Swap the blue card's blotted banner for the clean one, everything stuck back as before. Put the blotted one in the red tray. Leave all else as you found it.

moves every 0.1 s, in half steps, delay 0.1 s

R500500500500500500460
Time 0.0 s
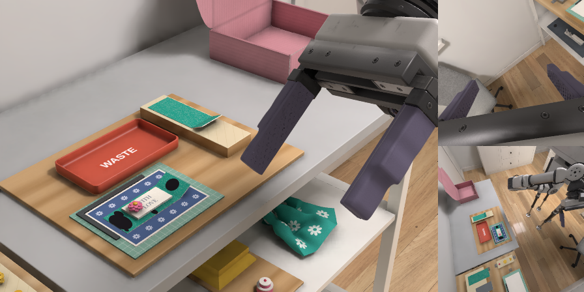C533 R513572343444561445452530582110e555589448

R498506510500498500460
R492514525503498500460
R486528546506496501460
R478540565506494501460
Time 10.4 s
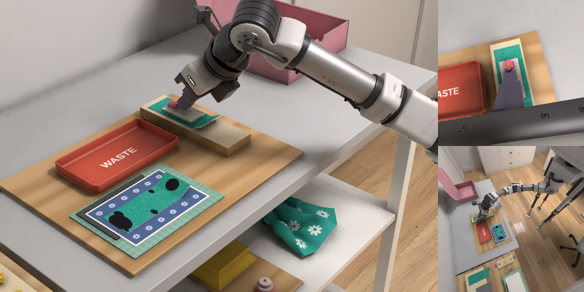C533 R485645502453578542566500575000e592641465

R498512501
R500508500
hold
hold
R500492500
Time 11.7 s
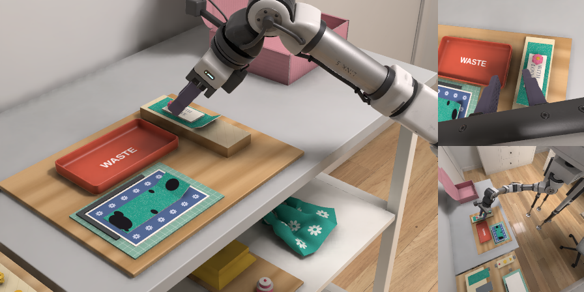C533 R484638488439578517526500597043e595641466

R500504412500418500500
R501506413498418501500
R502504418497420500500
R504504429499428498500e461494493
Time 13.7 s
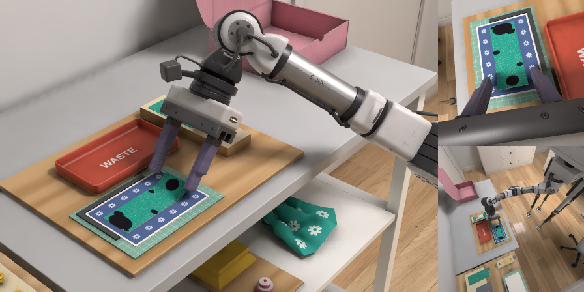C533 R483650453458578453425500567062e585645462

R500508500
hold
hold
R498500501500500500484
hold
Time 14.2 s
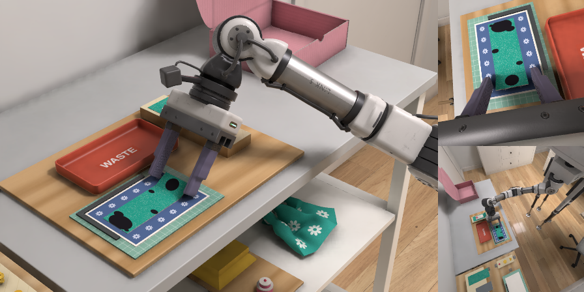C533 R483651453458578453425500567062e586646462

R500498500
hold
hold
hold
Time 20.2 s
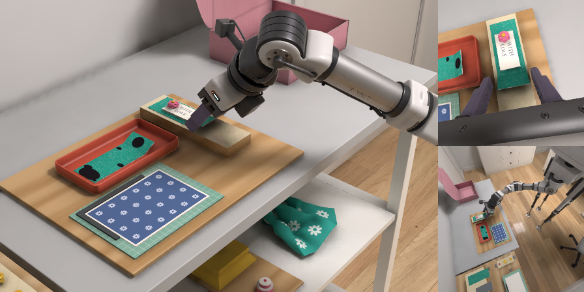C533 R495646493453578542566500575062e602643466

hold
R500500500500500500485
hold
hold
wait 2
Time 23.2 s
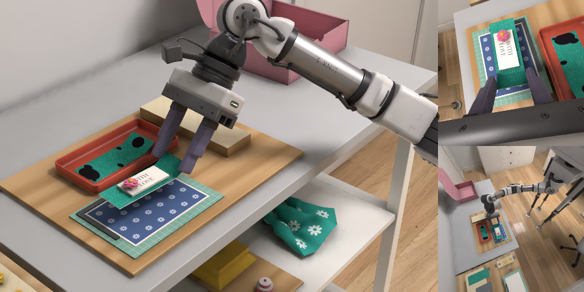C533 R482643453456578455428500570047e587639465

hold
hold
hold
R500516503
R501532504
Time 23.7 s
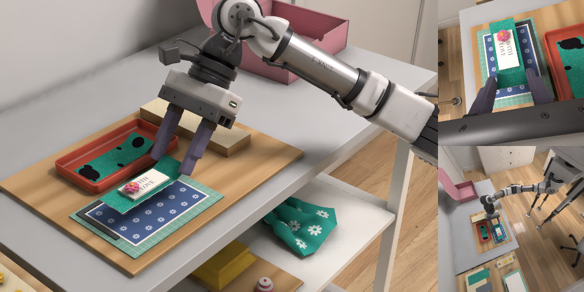C533 R482643453458578453425500567047e586638464

R503538503
R504532502
R501524502
R500516500500500500511
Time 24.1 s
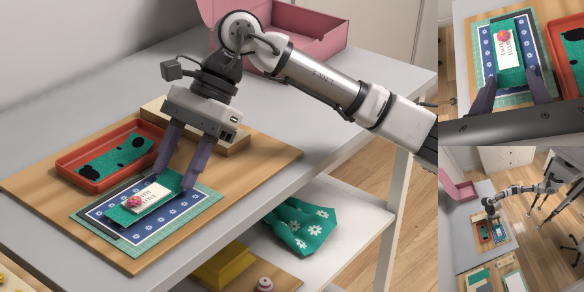C533 R483650453458578453425500567047e587642464

R500508500
R500502500
hold
hold
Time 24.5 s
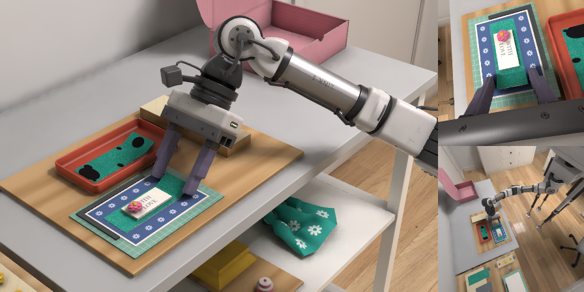C533 R483651453458578453425500567058e588643463

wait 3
R500492500
R500484500
R500480500
R499482498500500500460
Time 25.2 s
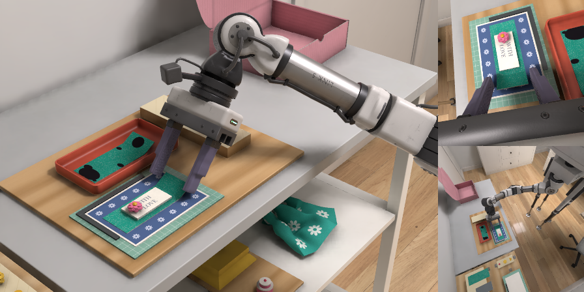C533 R483650453458578453425500567058e587642464

R495488494500500500460
R489494486500500500460
R479498478
R473498470500500500460
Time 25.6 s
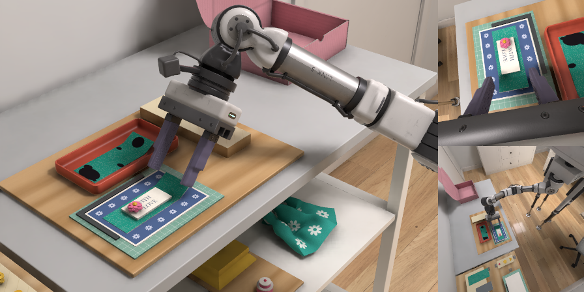C533 R482647452458578453425500567049e586641464

R469500466500500500466
R471506465
R478514474
R489520486
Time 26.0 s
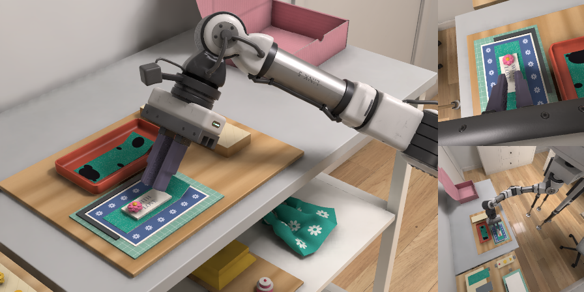C533 R476647445458578453425500567006e581640462

R496518495
R499514498
Re496510495
hold
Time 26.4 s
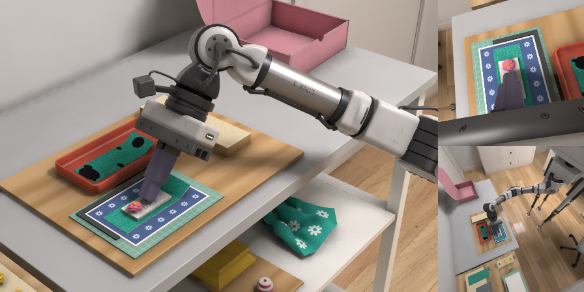C533 R474650443458577453425500567000e581642462

hold
R500496500
R501486502500500500540
R504468505500500500540
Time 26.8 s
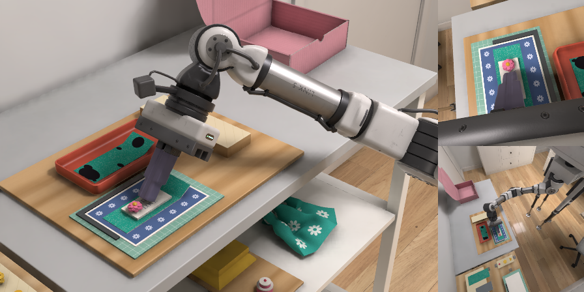C533 R474650443458578453425500567000e580642461

R509454511500500500540
R517440520500500500540
R523434528500500500540
R524430529500500500540
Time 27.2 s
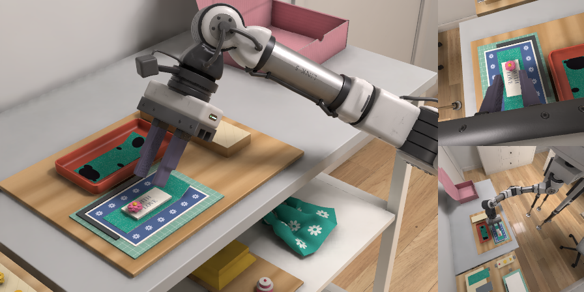C533 R476641445458577453425500567033e580638463

R523436525500500500532
R518450522
R513466515
R506484508
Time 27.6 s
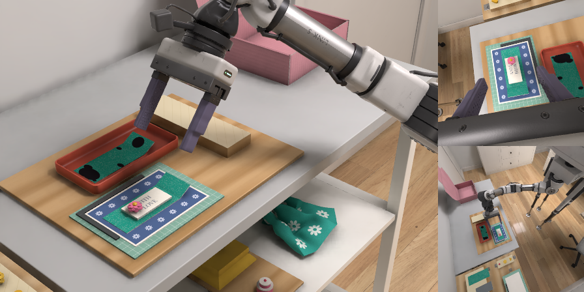C533 R481628451458578453426500567079e582630465

hold
R500500500
hold
hold
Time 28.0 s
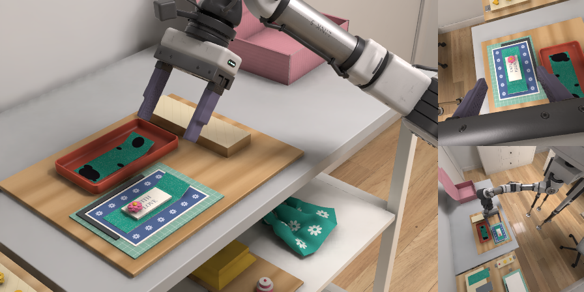C533 R481626452458577453426500567079e582628466

hold
hold
hold
hold
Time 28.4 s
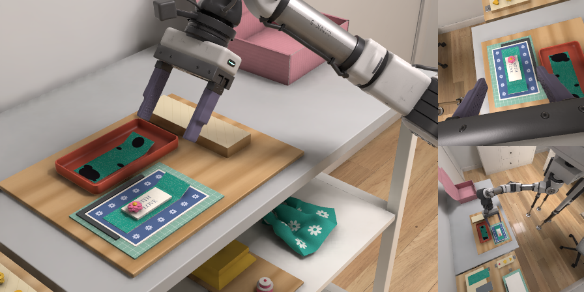C533 R481626452458577453425500567079e582628466

hold
hold
hold
hold
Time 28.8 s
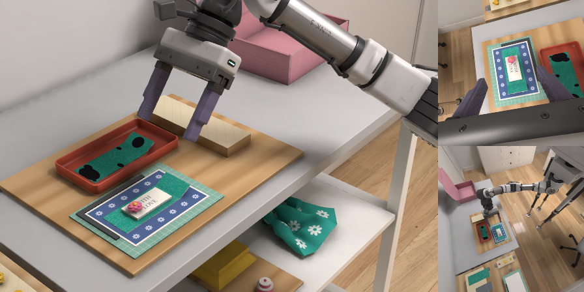C533 R481626452458577453425500567079e582628466

done
